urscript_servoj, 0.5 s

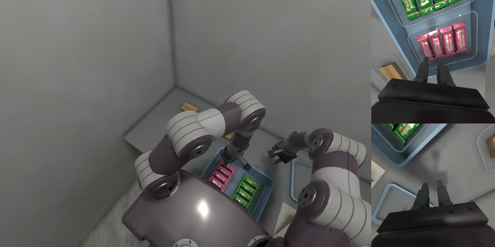R joints -2 58 25 64 -2 33 33, 534 -176 132, 0 -2 -100, 50 87 -1, 24. L joints -27 40 38 92 2 9 84, 372 26 133, 1 -1 -100, -86 51 -1, 24. Torso joints 824. Base. Camera 2 40 938, 45 33 -83, 58 -81 0
servoj([-0.0360, 1.0074, 0.4446, 1.1173, -0.0301, 0.5723, 0.5813]) # right
rq_move(190) # right
servoj([-0.4775, 0.6955, 0.6703, 1.5983, 0.0386, 0.1615, 1.4719]) # left
rq_move(189) # left
set_torso([0.824])
set_base([0.000, 0.000, 0.0000])

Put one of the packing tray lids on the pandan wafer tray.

servoj([-0.2954, 1.1667, 0.3236, 0.9280, -0.0107, 0.7165, 0.0821]) # right
servoj([-0.0761, 0.7348, 0.6370, 1.5456, -0.0153, 0.2098, 0.7087]) # left
